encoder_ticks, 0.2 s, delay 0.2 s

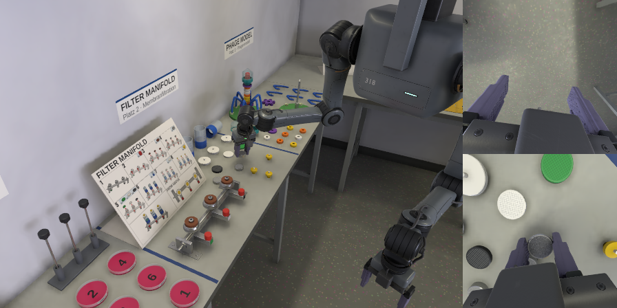R joints -19 4 30 111 22 -94 58, 247 -513 47, -6 -19 -98, -96 30 0, 39. L joints 1 1 2 100 6 -101 -8, 437 275 61, 0 0 -100, 0 -100 0, 94. Torso joints 524. Base. Camera 1116 437 904, -54 -63 -56, -76 65 0
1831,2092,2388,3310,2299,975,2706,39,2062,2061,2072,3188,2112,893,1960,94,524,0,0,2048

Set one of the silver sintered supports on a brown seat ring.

1912,2147,2287,3326,2210,886,2728,28,2062,2061,2073,3188,2112,893,1960,94,524,0,0,2048
